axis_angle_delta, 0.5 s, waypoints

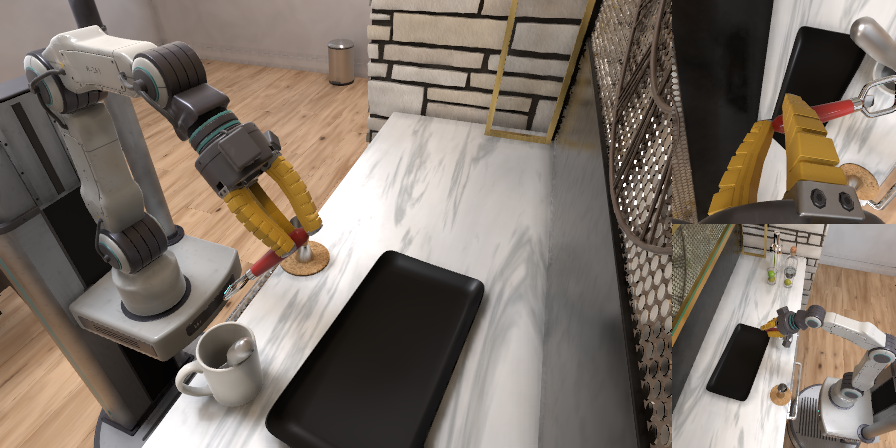R 506 -89 1153, 70 -14 -70, -67 -46 -58, 24. Camera 712 -431 1489, -32 71 -62, 92 39 -3

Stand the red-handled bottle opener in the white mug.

position: -4.5 -6.4 2.4; rotation: 0.36 -0.68 -0.64 34.7; gripper: 1.5
